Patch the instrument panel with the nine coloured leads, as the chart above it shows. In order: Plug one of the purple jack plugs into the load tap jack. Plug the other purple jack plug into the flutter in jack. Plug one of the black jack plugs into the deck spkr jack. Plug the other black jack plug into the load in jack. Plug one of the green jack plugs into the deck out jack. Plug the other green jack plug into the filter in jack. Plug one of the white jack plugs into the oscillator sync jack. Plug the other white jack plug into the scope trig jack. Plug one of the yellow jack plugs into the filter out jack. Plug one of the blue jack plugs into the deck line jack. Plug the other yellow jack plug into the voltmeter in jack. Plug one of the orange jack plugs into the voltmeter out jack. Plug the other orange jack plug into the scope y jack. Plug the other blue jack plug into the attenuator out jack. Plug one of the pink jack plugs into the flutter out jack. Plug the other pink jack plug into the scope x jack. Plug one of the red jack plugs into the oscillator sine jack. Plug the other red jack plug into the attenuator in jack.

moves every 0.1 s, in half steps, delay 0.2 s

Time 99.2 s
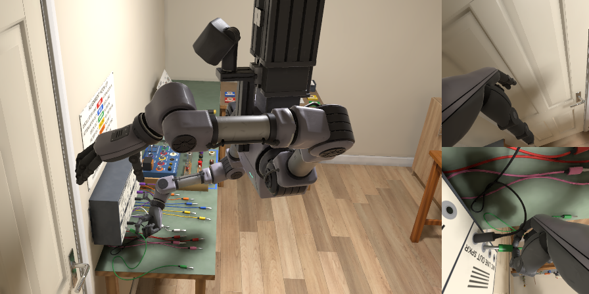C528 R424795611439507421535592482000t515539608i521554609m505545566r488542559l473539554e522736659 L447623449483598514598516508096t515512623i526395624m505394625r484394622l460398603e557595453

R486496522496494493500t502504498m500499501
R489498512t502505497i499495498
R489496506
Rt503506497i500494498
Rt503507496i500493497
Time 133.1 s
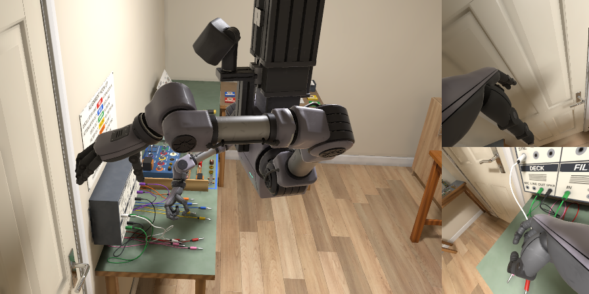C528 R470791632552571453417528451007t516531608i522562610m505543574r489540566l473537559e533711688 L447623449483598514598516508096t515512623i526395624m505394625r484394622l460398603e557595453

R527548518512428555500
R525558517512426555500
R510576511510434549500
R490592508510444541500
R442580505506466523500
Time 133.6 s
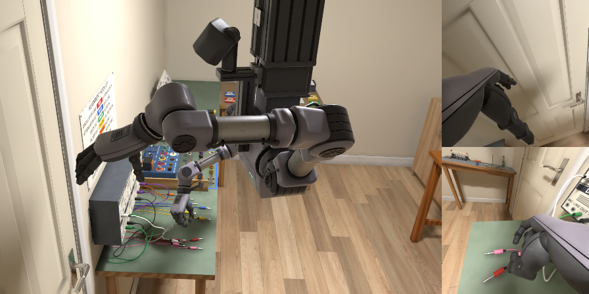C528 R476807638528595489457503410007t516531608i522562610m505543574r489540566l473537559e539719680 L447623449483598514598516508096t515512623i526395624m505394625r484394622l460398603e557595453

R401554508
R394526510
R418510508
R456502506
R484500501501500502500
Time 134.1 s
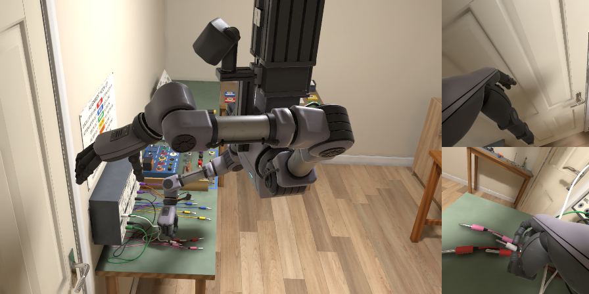C528 R456820640519598495470501404007t516531608i522562610m505543574r489540566l473537559e520733663 L447623449483598514598516508096t515512623i526395624m505394625r484394622l460398603e557595453

hold
hold
R500498500
hold
hold
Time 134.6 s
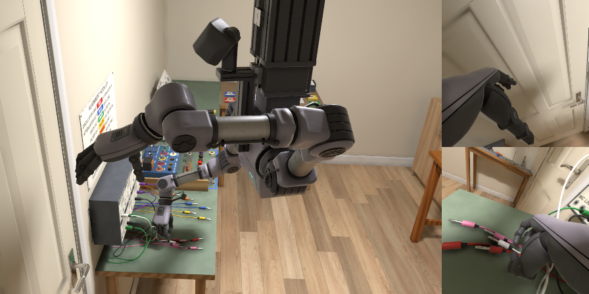C528 R454820640518598495470501404007t516531608i522562610m505543574r489540566l473537559e519734662 L447623449483598514598516508096t515512623i526395624m505394625r484394622l460398603e557595453

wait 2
R508502499496496501500t500499501i500502500
R516504499491490503500t500497501i501503500
R527506499486484503500t500497500
R529506499482480504500
R533508497480478504500
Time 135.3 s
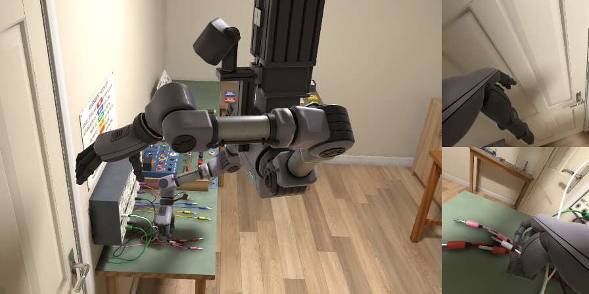C528 R457820640517598490477495403010t516529609i522564610m505543574r489540566l473537559e519733663 L447623449483598514598516508096t515512623i526395624m505394625r484394622l460398603e557595453

R533510497480480504500
R527520497486484503500
R516530499492490501500
R505530496
R501524497498498501500
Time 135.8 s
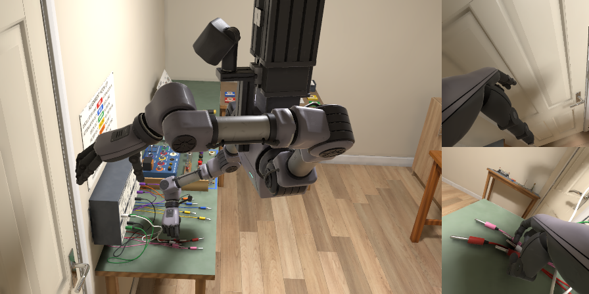C528 R464825639517596479493480402011t516528608i522565610m505543574r489540566l473537559e516734661 L447623449483598514598516508096t515512623i526395624m505394625r484394622l460398603e557595453

R500514500
hold
hold
Rt499499501
Rt499502501i500498500
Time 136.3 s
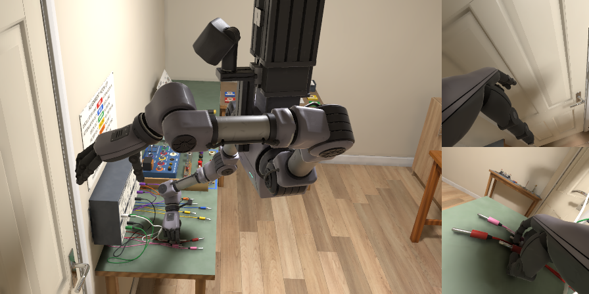C528 R464828639516596479494480402011t516528607i522565610m505543574r489540566l473537559e513735659 L447623449483598514598516508096t515512623i526395624m505394625r484394622l460398603e557595453

Rt499505501i499495500
hold
Ri499495500
Ri500494499
Rt500502500
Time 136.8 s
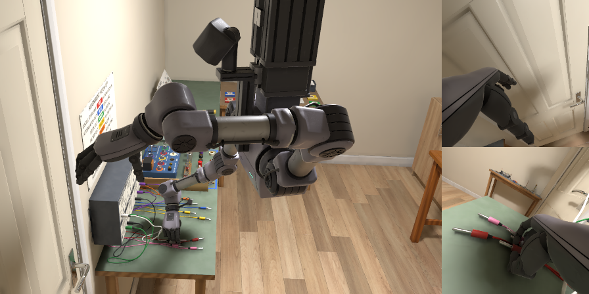C528 R464828639516596479494480402004t516532608i522560610m505543574r489540566l473537559e513735659 L447623449483598514598516508096t515512623i526395624m505394625r484394622l460398603e557595453

Rt500498500i500499500
Rt500502498i500498498m500500499r500500499l500500499
Rt501505497i500495496m500500497r500500497l500500498
R500502500t501508497i500493496l500500497
Rm500500497r500500497
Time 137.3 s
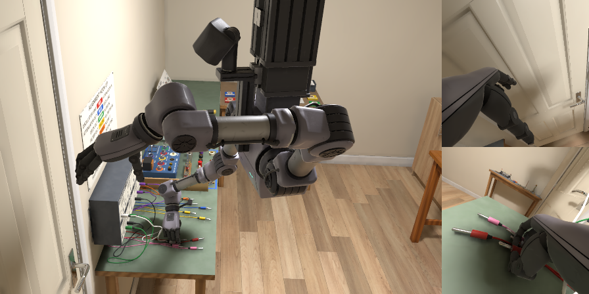C528 R464828639516596479494480402002t516533607i522556609m505544573r489540565l473537558e513735659 L447623449483598514598516508096t515512623i526395624m505394625r484394622l460398603e557595453

Rt501508498i500493497m500500497r500500497l500500498
Rm500500497l500500498
Rm500500497r500500497l500500498
Ri499492496m500500497r500501497l500500498
hold
R500502500m500500497r500501498l500501498
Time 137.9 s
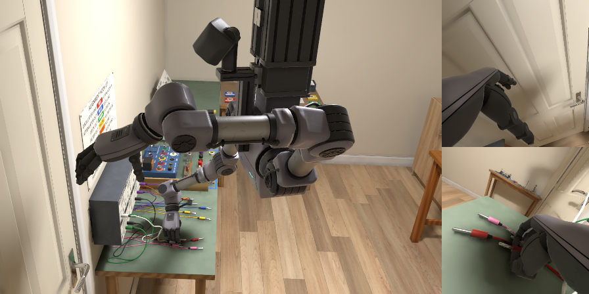C528 R464828639517596479493480402001t516534608i522556609m505544568r489540560l473537555e513735659 L447623449483598514598516508096t515512623i526395624m505394625r484394622l460398603e557595453

R502496512
R504492526500498500500
R506492542500492500500t501506498i499493497m500501498r500501499l500501499
R503496547500488500500t501504499i500496498
R503498546500486500500i500495498m500501500l500501499
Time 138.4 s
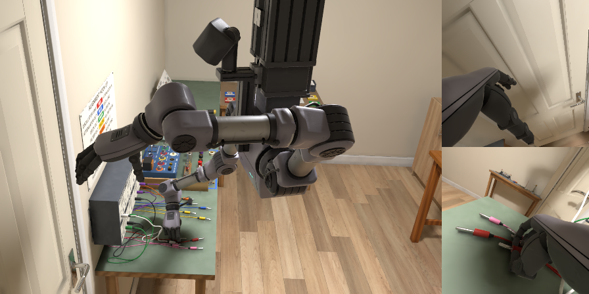C528 R465827642517596479495480402001t515534608i522556609m505544564r488541557l473538552e512733661 L447623449483598514598516508096t515512623i526395624m505394625r484394622l460398603e557595453

R504500543500486500500l500501500
R504504537m500500502r500500501
R503506527502496499500l500500501
R503504514
R501502504
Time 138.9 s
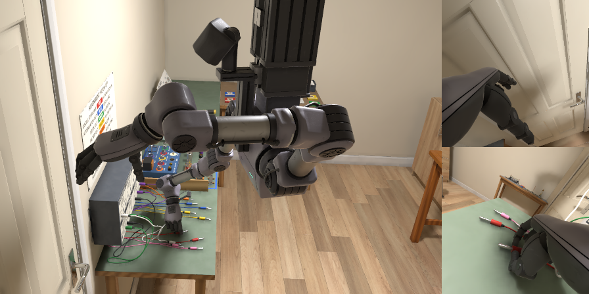C528 R466827654518596480504479402002t515533608i522556610m505545564r488542557l472540552e504731661 L447623449483598514598516508096t515512623i526395624m505394625r484394622l460398603e557595453

hold
hold
Rt501503499i500496498
Rt500501500i500499500
Rt500499500i500501500
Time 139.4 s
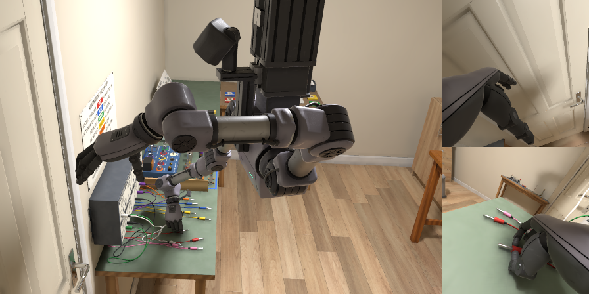C528 R466828655519596481505480402002t515533608i522556610m505545565r488542557l472539552e503731661 L447623449483598514598516508096t515512623i526395624m505394625r484394622l460398603e557595453

hold
Rt500499500i500501500
Rt500499500i500501500
Rt500496500i500503500
Rt501493500i501509499m500499503r500499502l500499502
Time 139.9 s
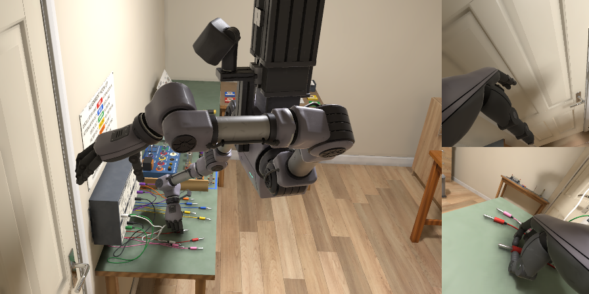C528 R466828655519596481505480402004t515532608i522557610m505545565r488542557l472539552e503731661 L447623449483598514598516508096t515512623i526395624m505394625r484394622l460398603e557595453

Rt501496500i501507499m500499505r500499505l500499504
Rm500500506r500498506l500499505
Ri500501500m500500506r500499505l500499504
R501498502i500499500r500499504l500499503
R500492500
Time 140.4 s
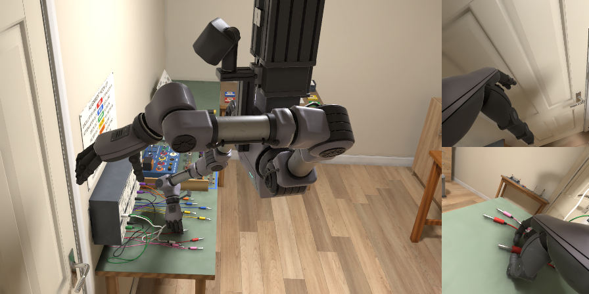C528 R466828655519596481505480402012t515527608i523565609m505544570r489540563l473538557e503731661 L447623449483598514598516508096t515512623i526395624m505394625r484394622l460398603e557595453

R500478500t500501500m500500501l500500501
R497466499500502500500
R491472492504512499500
R480484479507526496500t500501500
R473494469511538494500
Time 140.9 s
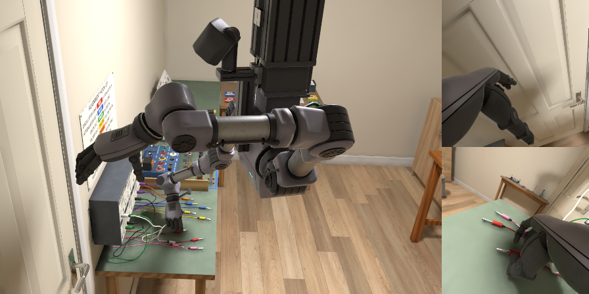C528 R465823655519597482504481402011t516528608i522564609m505544574r489540566l473538559e510730666 L447623449483598514598516508096t515512623i526395624m505394625r484394622l460398603e557595453

R467498465513544496500
R466500463515544495500
R469500464513542496500
R470500468512538498500
R477502474510532499500
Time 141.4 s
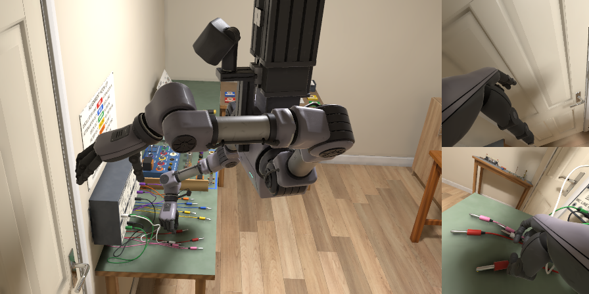C528 R458821646518597486469493405011t516528608i522564609m505544574r489540566l473538559e519731667 L447623449483598514598516508096t515512623i526395624m505394625r484394622l460398603e557595453

R483502480508524497500
R487500487506516498500
R494500494504508499500
hold
hold
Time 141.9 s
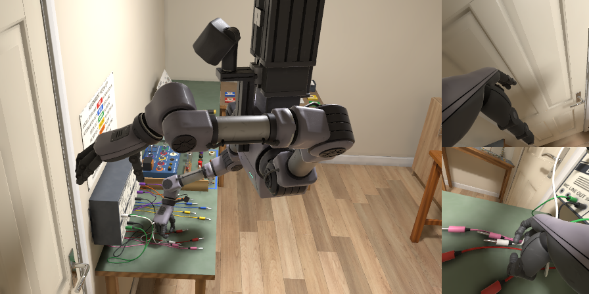C528 R453822641517598490448500415011t516528608i522564609m505544574r489540566l473538559e523733664 L447623449483598514598516508096t515512623i526395624m505394625r484394622l460398603e557595453

hold
R500504494496496501500t500503500i500498500
R499508485492492503500t500502499i500498499
R497510478491488503500t500501500i500499500
R496512476489484504500i500499500
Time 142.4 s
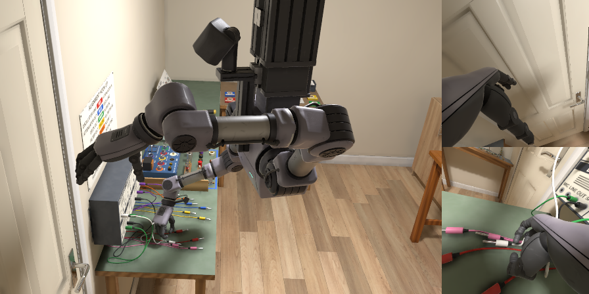C528 R453822640517598488450498414008t516530608i522563609m505544574r489540566l473538559e522733663 L447623449483598514598516508096t515512623i526395624m505394625r484394622l460398603e557595453

R497518478488486502500t500503499i500497499m500500499r500501499l500500499
R499522485492490501500t500499500i500500501m500500501r500500501l500500501
R499524492t500503499i500497499m500500499r500500499l500500499
R501520497t500500501i500501501m500500501r500500501l500500501
R500510500
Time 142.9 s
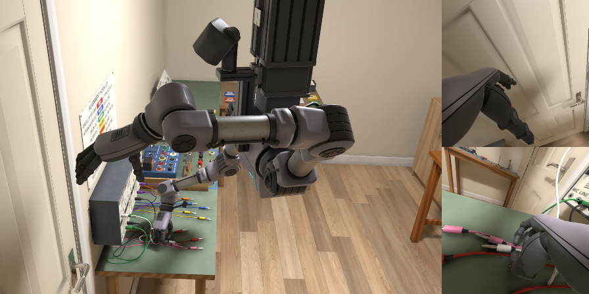C528 R452827635517597482459490409006t516531608i522561609m505544574r489540566l473538559e515736658 L447623449483598514598516508096t515512623i526395624m505394625r484394622l460398603e557595453

hold
hold
Rt499498502
Rt499499502i500498500
R500504500500502500500t499503501i500495500
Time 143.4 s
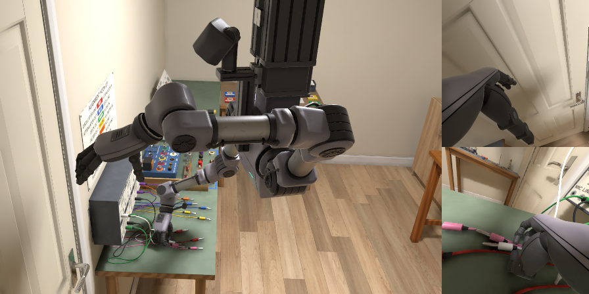C528 R452828635517597482459491409005t516533607i522562610m505544574r489540566l473538560e515736657 L447623449483598514598516508096t515512623i526395624m505394625r484394622l460398603e557595453

hold
R499504498500504500500t499503501i500495500
Rt499497501i500495500
R501504497500504500500i500495500
R501504497500504500500i500495499
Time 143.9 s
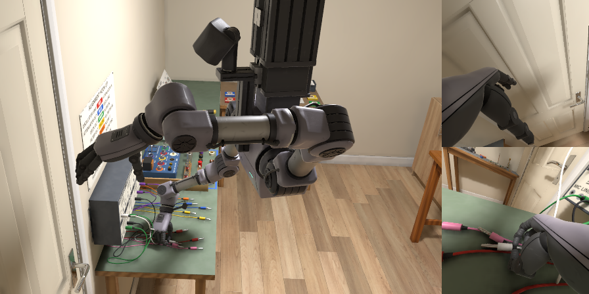C528 R452828635516597482457491410000t517535607i522555610m505544574r489540566l473538560e515736657 L447623449483598514598516508096t515512623i526395624m505394625r484394622l460398603e557595453

R502504499500504500500i500495499
R504502499i500495499
R510488499500502500500t499502501i500498499
R518472498t500507499i499494496m500500497r500500497l500500498
R527466497t501513496i499490493
